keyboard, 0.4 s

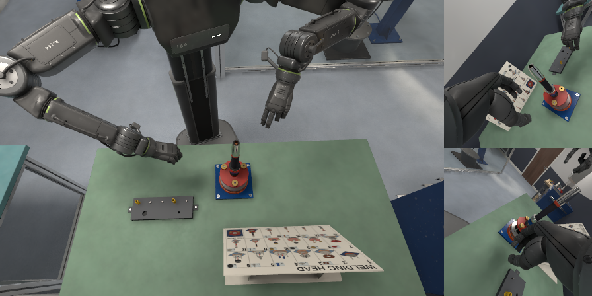R -200 732 344, 0 100 0, 99 0 12, 14, tips 13 26 104, 20 53 105, 5 52 105, -9 34 55, -18 33 50. L 129 549 391, -2 100 0, 38 1 92, 42, tips 12 -12 105, 20 -67 105, 5 -66 105, -8 -34 56, -18 -33 50. Base. Camera 936, -2 89 46, 100 2 0

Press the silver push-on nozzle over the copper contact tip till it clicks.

R> x1 L> s1 x1
